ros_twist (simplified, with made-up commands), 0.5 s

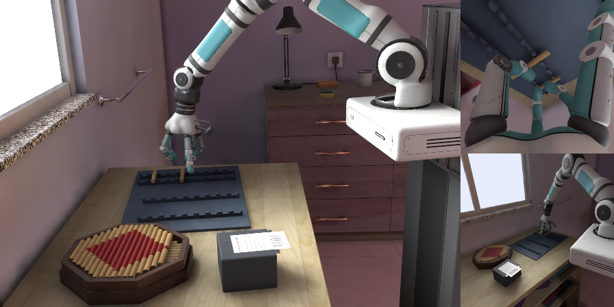R 620 -285 77, 18 -1 -98, 98 -9 18, 23, tips 0 -19 132, 109 -35 133, 11 16 133, -11 15 132, -113 -36 129. Base. Camera 649 1249 588, -11 -94 -31, -99 13 -4

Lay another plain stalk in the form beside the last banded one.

twist: {linear: {x: -0.003, y: -0.024, z: -0.051}, angular: {x: 0.01, y: 0.00, z: 0.02}}
gripper: {position: 0.023}
thumb: {thumb_x: 0.000, thumb_y: 0.000, thumb_z: 0.000}
index: {index_x: -0.004, index_y: 0.000, index_z: 0.004}
middle: {middle_x: 0.000, middle_y: 0.000, middle_z: 0.000}
ring: {ring_x: 0.000, ring_y: 0.000, ring_z: 0.000}
little: {little_x: 0.000, little_y: 0.000, little_z: 0.000}
cmd_vel: {linear: {x: 0.000, y: 0.000}, angular: {z: 0.000}}
